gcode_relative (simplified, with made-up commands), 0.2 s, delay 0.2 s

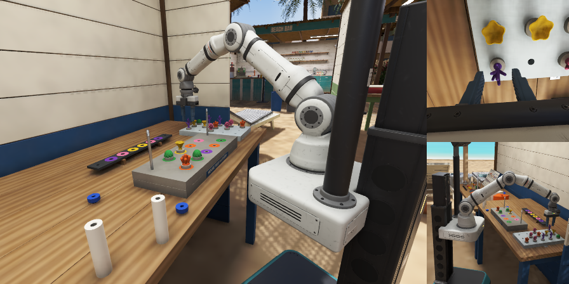R 723 76 84, 0 0 -100, -87 -50 0, 43. Base. Camera -263 633 314, 77 -56 -31, -59 -80 -2

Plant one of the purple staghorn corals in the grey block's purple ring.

G91 G1 X0.5 Y0.0 Z-13.4
